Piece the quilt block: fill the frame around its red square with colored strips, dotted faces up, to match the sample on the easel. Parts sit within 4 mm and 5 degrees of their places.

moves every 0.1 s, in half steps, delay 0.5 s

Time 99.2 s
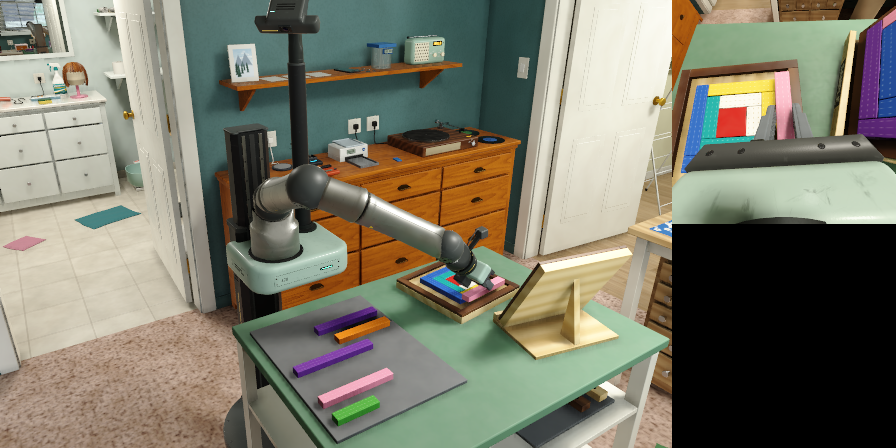C523 R593682569556570544562500421023e479600537

R500506500
R499502498500500500517
R500500500
hold
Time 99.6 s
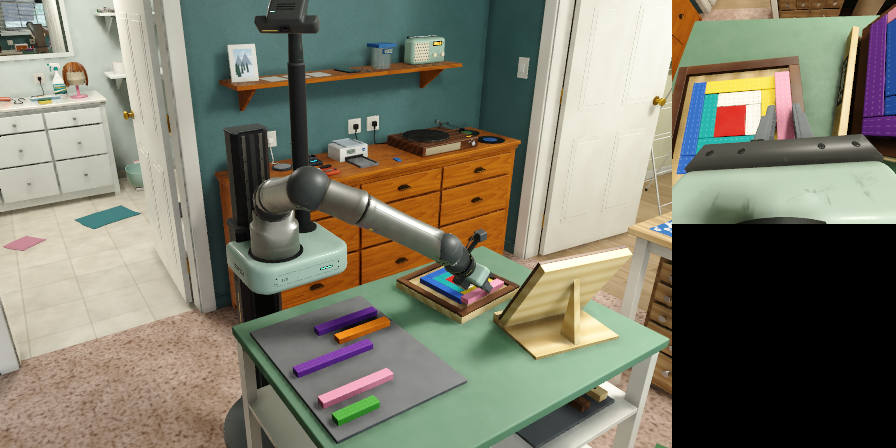C523 R593684569556570544561500421023e480601537

hold
hold
hold
R494482494
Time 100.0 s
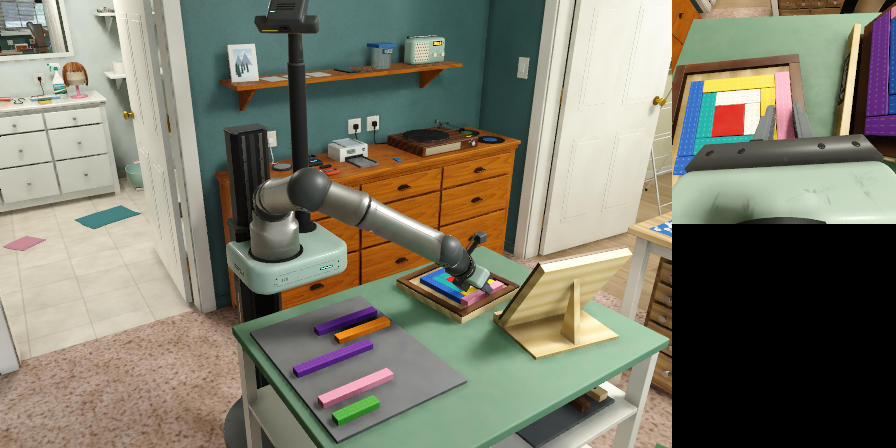C523 R593685569556570544562500421039e480602537

R486466487500504500500e475480500
R476462477500514500500
R470466469502526499500
R469476467501534497500
R469486467501536497500
R470492466503536496500
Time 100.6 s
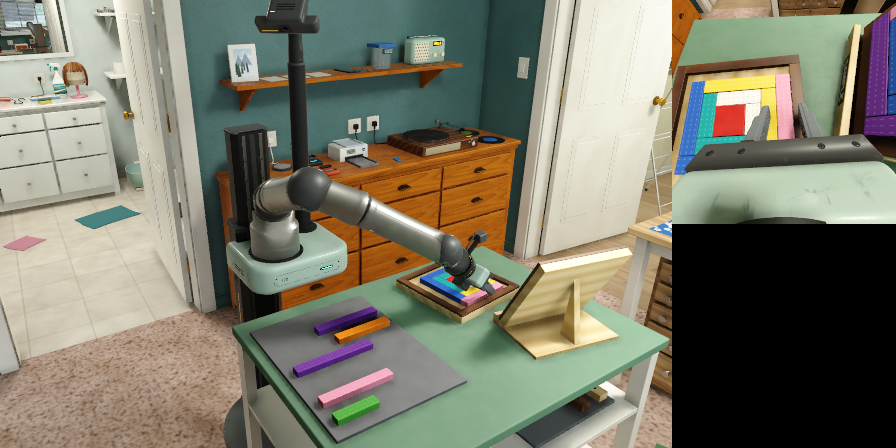C523 R592683568556570544562500421040e479601537

R470494466503538496500
R471494468500538496500
R471494468500538496500
R472496465500538496500
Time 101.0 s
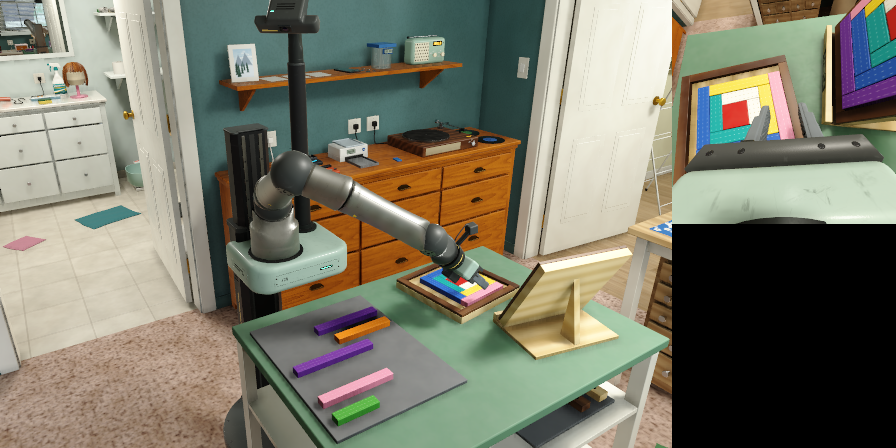C523 R586676562564569534546500411040e470591539

R471498468500536496500
R472496469500536496500
R470496466500538496500
R471498468500538496500e515466540
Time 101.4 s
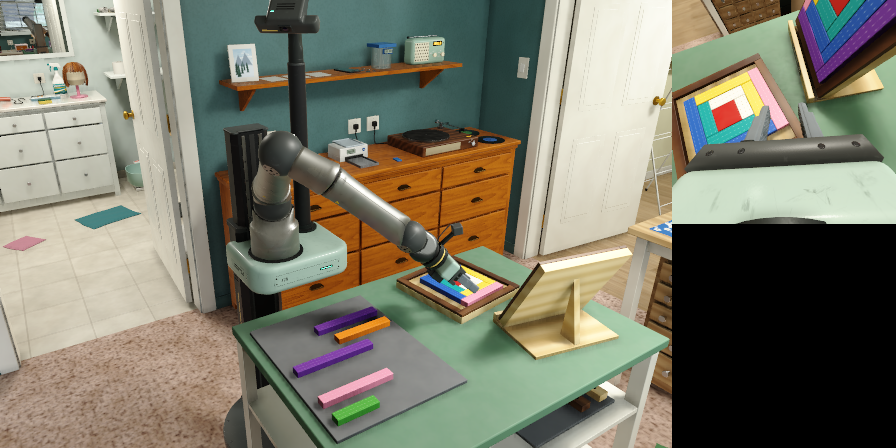C523 R580674555573567514519500402040e464581544

R469498467498538496503e520468541
R470498469498538496500
R469498467499538498500
R470498466497538499500
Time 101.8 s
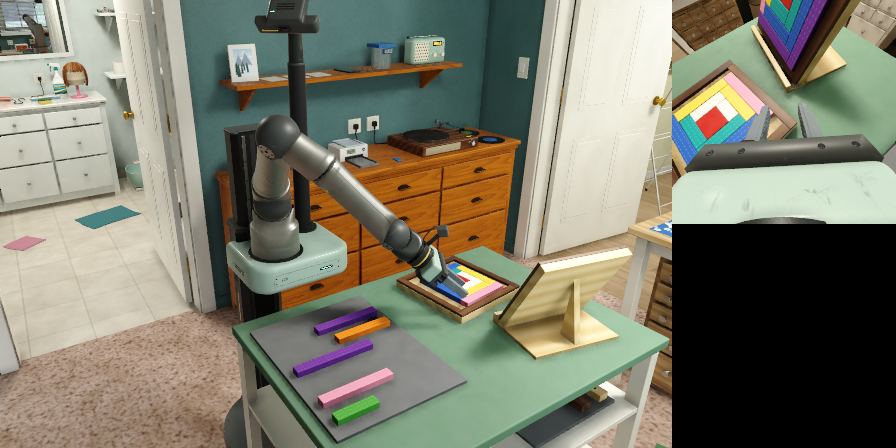C523 R573673547577564493491500400040e463574551

R471498468496538497500
R470500469499538498500
R469500467499538498500
R470498469497538499500
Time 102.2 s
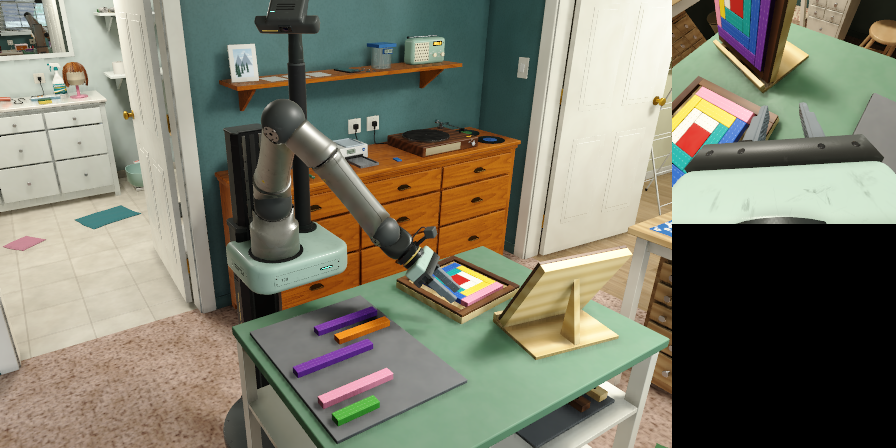C523 R566673540573561470462501407043e466567558

R471500468498538501500
R471500468498538501500
R469500467498538501500
R469500467500538500500
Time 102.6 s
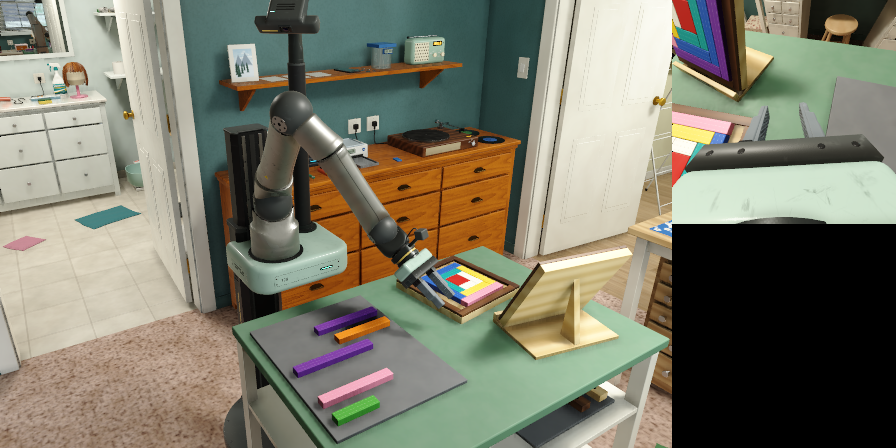C523 R560673532563560450437501422043e470564564

R470500469500538500500
R470500469500538500500
R468502470501538502500
R469502467501538502500
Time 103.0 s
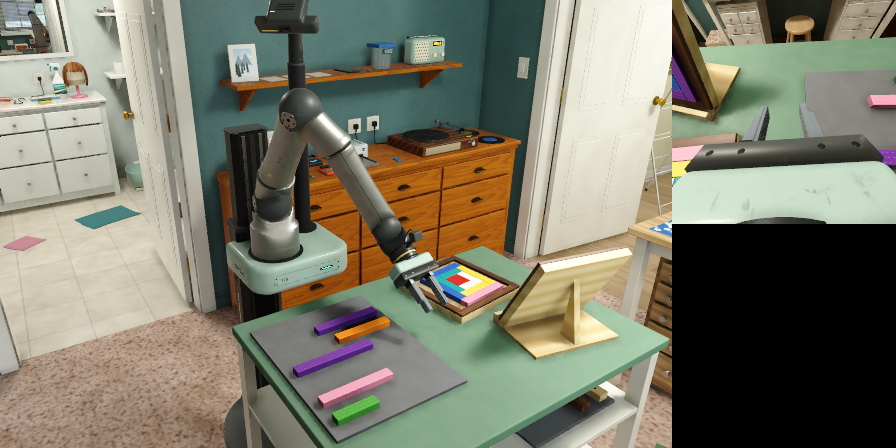C523 R553672525546558433417500444043e475563567

R469500467503538501500
R470500469503538501500
R470502469503538501500
R470502469502538499500
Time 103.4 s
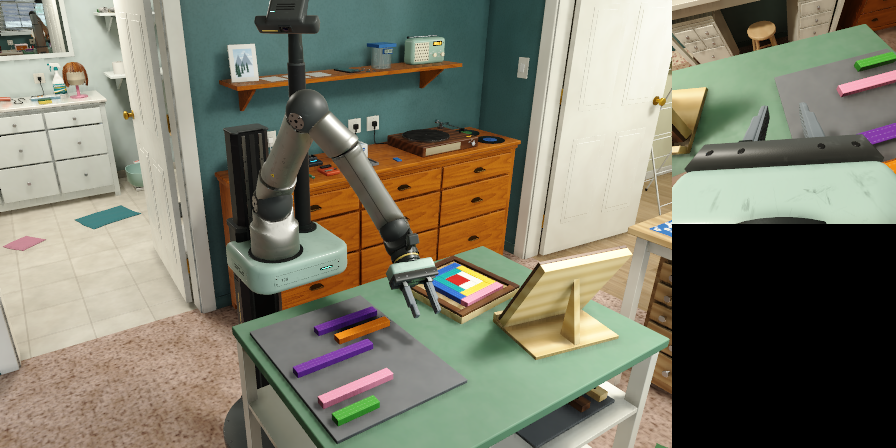C523 R546672518524559423405501470043e479565568

R468502470502538499500
R468502470503538501500
R470502469504538500503
R470502469504538498500
